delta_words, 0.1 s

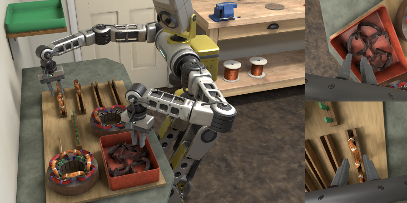R -462 904 1485, 11 99 3, -96 12 -26, 32. L -62 856 1047, 0 100 0, -87 0 49, 21. Base. Camera 1028, -1 54 84, 100 1 0

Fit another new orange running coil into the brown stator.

R left 2 down 3 away 1 tipaway 0 L right 0 B500500500
